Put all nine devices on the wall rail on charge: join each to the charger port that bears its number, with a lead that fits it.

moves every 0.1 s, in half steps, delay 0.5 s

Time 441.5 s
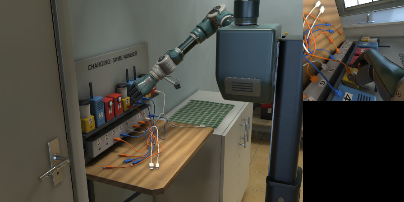C517 R477609598438574527462502408009t515530625i515564625m507543574r490540566l479539560e576521625

R467556416499484507500
R466560417499484507500
R463562420501484508500
R462564422501484508500
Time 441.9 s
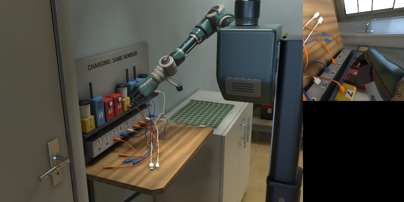C517 R476609582434572522471502404009t515530625i515564625m507543574r490540566l479539560e571523625

R463566425499484507500
R463568428499484507500
R465568437499486507500
R471564447499488507500
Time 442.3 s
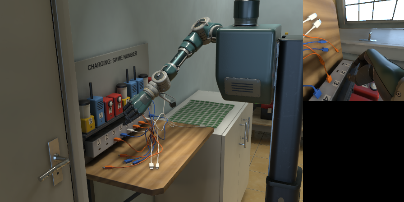C517 R469622563428568513483501401009t515530625i515564625m507543574r490540566l479539560e556537622

R483550464499492504500
R490536480500496503500
R496518492
R499506494500498500500
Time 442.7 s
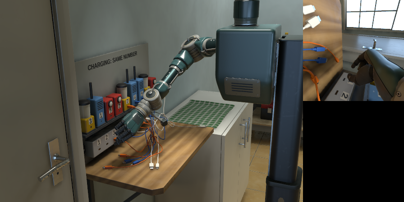C517 R460636547424564505494501400009t515530625i515564625m507543574r490540566l479539560e545556615

R500500497
hold
R501502498501500498500
R497510498501500493500
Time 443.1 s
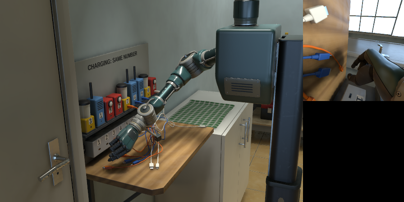C517 R455647538421562500501501400009t515530625i515564625m507543574r490540566l479539560e543571608

R492520497500498487500
R492528497500498490500
R495528496501498496500
R500522497
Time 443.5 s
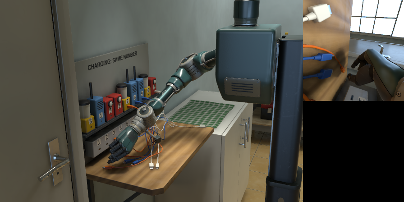C517 R455648538421562499502500400009t515530625i515564625m507543574r490540566l479539560e543573608

R501514498
R501508498
hold
hold
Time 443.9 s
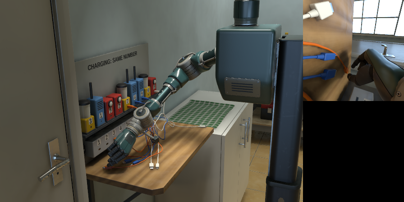C517 R454653538426567498503500400009t515530625i515564625m507543574r490540566l479539560e540573606

Rt501504500i501497500
Rt501506500i501495500
Rt501507500
Rt500506500i500494500
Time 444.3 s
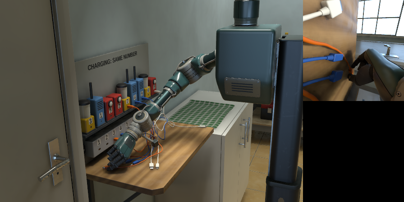C517 R454656538426567498503501400009t514530625i515564625m507543574r490540566l479539560e540576604

Rt500506500i501493500
Rt500502499i500497499
Rt501511496i502488496m500500499r500500499l500500499
Rt503520491i504479491m500500497r500500497l500500497
